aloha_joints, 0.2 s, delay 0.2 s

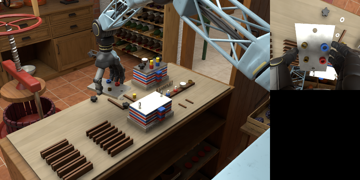R joints 3 60 -2 65 2 55 69, 915 -65 185, 0 -1 -100, 28 -96 0, 103, tips 0 -67 176, 30 59 178, 0 59 178, -30 59 178. Torso joints 686. Base. Camera -8 564 810, 65 -56 -51, -66 -75 -1
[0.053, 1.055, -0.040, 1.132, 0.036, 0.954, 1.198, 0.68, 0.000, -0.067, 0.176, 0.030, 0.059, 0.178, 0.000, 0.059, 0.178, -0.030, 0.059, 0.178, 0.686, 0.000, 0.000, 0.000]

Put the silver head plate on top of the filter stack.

[0.045, 0.996, -0.108, 1.248, 0.112, 0.907, 1.421, 0.58, 0.000, -0.026, 0.172, 0.030, 0.037, 0.177, 0.000, 0.035, 0.177, -0.030, 0.036, 0.176, 0.686, 0.000, 0.000, 0.000]
